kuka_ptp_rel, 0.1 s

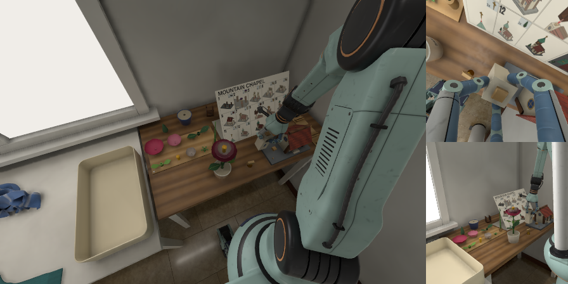R joints 30 23 123 30 26 33, 373 -179 147, 15 9 -98, 2 -100 -9, 40, tips 0 -23 144, 27 14 146, -28 14 146. Torso joints 286. Base. Camera 38 189 763, 52 -17 -84, -31 -95 0

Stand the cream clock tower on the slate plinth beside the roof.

PTP_REL {A1 2.22, A2 0.51, A3 -1.44, A4 -2.29, A5 1.35, A6 -1.07}
GRIP(25.4)
SET_middle({middle_x 1.2, middle_y 0.5, middle_z 0.0})
